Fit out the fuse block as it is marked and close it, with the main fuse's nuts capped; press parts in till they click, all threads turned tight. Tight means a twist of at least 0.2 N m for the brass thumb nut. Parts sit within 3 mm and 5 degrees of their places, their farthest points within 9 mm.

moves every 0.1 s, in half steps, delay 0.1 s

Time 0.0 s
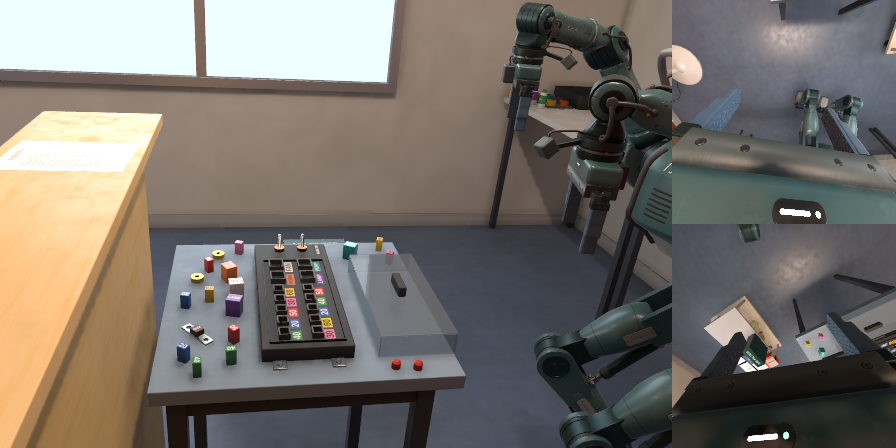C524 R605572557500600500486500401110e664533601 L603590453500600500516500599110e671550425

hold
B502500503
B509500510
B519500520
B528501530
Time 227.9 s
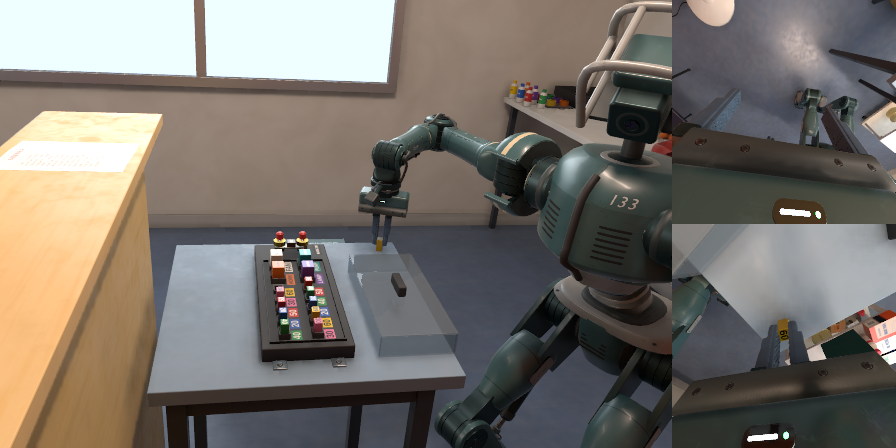C524 R536648554500600500402500521013e576596618 L622590368500600500447500585110e691551392

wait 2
R498480500500498500500
R496460496500494500500
R485442482498492500500
R473436467500492500500
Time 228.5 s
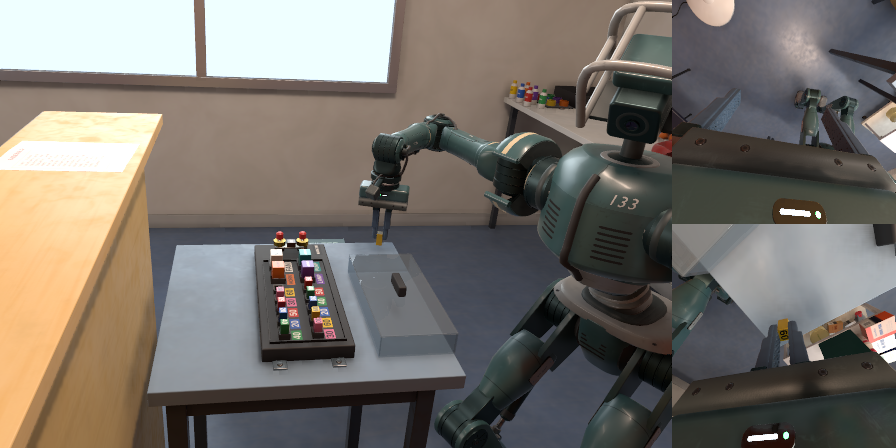C524 R536642553500600499402500518012e575596618 L622590368500600500447500585110e691551392

R458440449500490500500
R446452434500490500500
R438466424500490500500e414484431
R436476422500490502500e424480428
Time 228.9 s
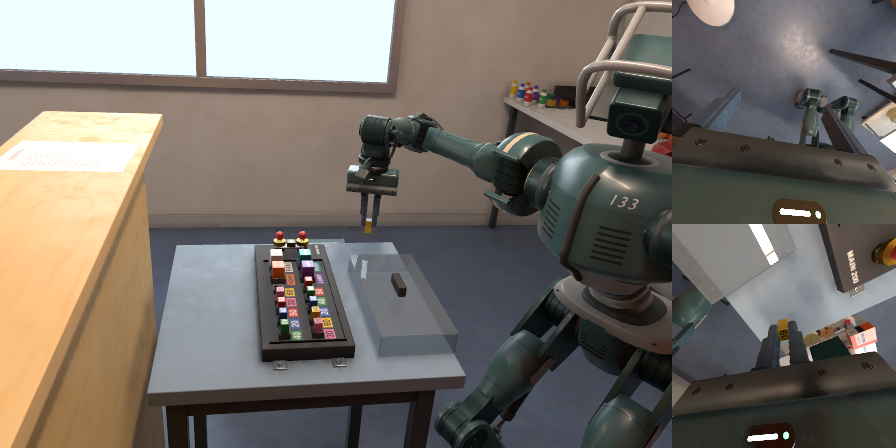C524 R526631541501600499401501511012e561595609 L622590368500600500447500585110e691551392

R434484418500490502500e430480426
R434490420500490502500
R434494418500490502500
R434498418500490502500
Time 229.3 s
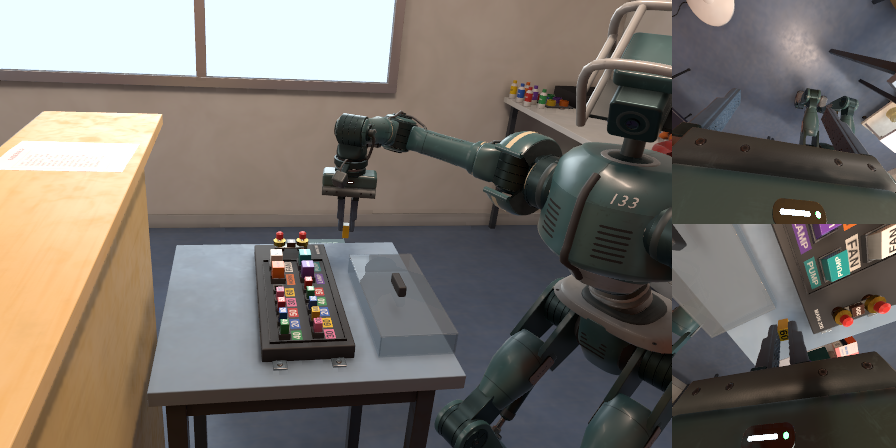C524 R514628527500600500400500505012e545591594 L622590368500600500447500585110e691550392

R432500418500490502500
R434500420498488500500
R434502420498488500500
R432504418500490502500
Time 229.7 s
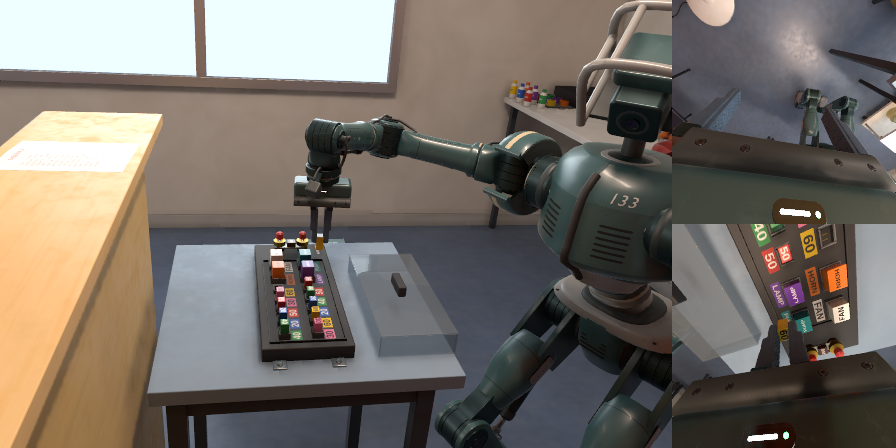C524 R499627507501600499400501496012e535589575 L622590368500600500447500585110e691550392

R432510418500490502500
R434516422500490502500
R448526438500490502500
R463536457500490502500
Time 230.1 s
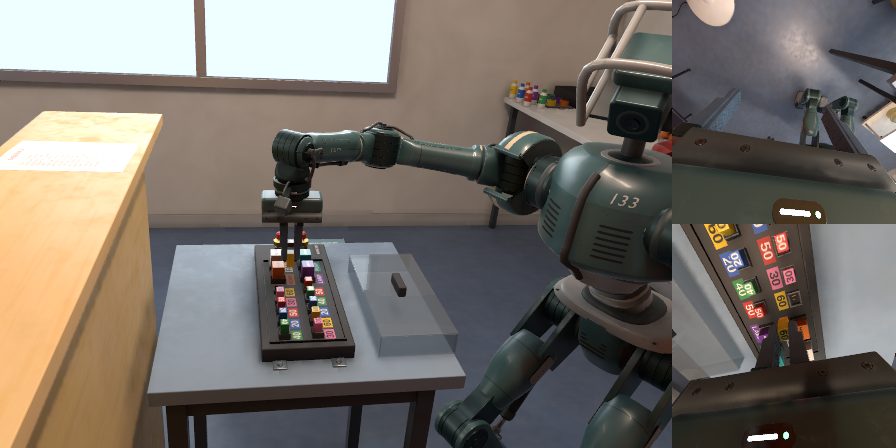C524 R487629492501600499401501489012e530588552 L622590368500600500447500585110e691550392

R481536479
R492528494498498502500
R498514502
R500506502
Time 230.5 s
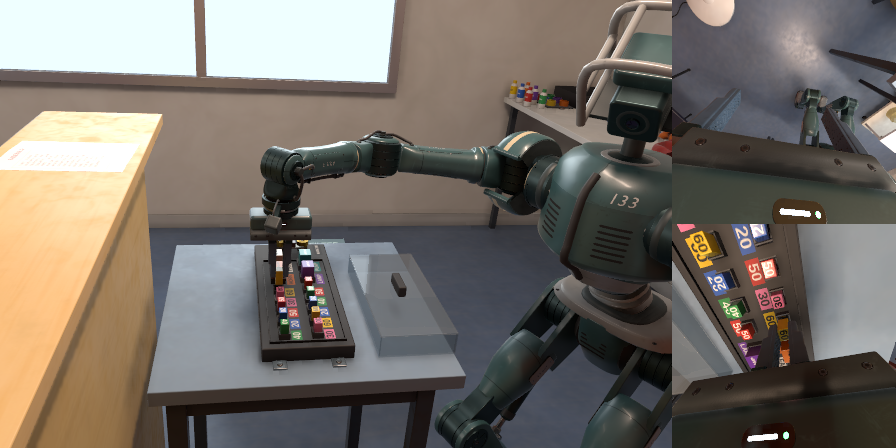C524 R482636486500600499401500485012e530590544 L621590368500600500447500585110e691550392

hold
hold
R500506500
R500512500500500498500
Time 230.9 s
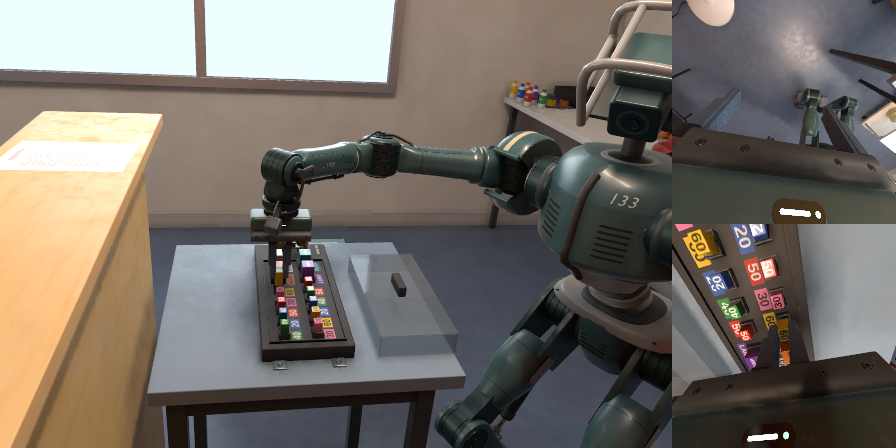C524 R482636486500600499401500485012e530591545 L622590368500600500447500585110e691550392

R500520500
R500526500
R500528500
R500532500
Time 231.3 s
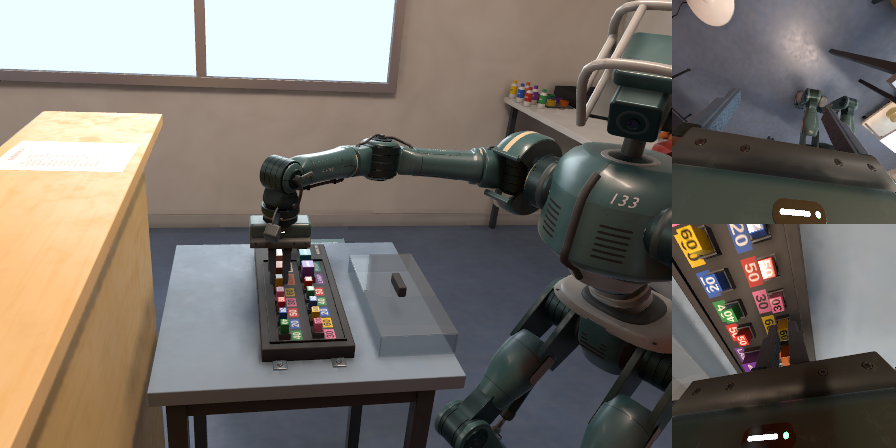C524 R482639486501600499401500485012e530592545 L622590368500600500447500585110e691550392

R500534500
R500532500
R500530500
hold
hold
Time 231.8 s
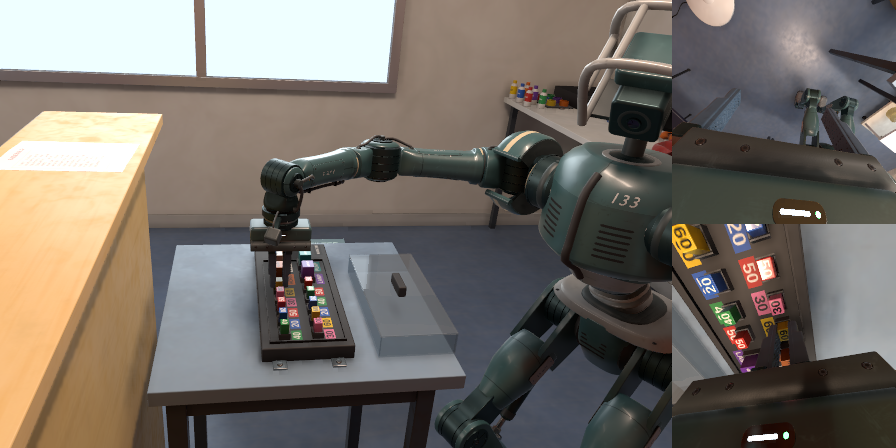C524 R482641486500600499401500485012e530593545 L622590368500600500447500585110e691550392

R500514500
R500500500500500498510
R500498500500498498509
R500498500500500500500
hold
